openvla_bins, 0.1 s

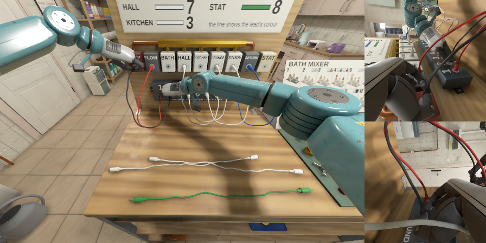R -61 -119 588, -16 8 98, -98 -14 -15, 3, tips 18 33 107, 19 58 108, 7 45 62. L -195 -216 503, 8 10 99, -100 4 7, 2, tips 18 -34 106, 21 -58 109, 7 -45 62. Base. Head 0 41. Camera 410, 0 -75 -66

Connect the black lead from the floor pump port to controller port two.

128 128 129 128 128 128 0 128 130 127 129 126 127 128 128 128 128 127 128 128 128 128 0 128 128 128 128 128 128 128 128 128 128 128 128 128 128
